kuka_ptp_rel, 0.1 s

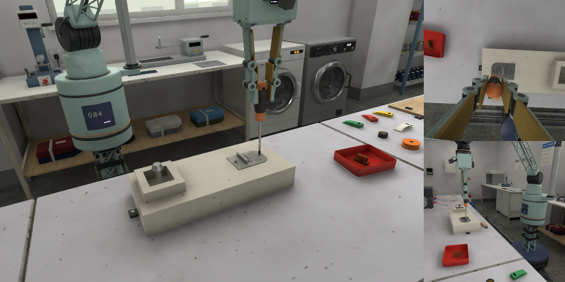R joints -23 46 73 0 61 29, 882 366 247, 0 0 -100, -9 -100 0, 31. Torso joints 146. Camera 1455 -29 461, -82 36 -45, 43 90 -5

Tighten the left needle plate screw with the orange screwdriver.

PTP_REL {A1 -0.02, A2 -0.05, A3 0.10, A4 0.02, A5 -0.05, A6 9.03}
GRIP(0.0)
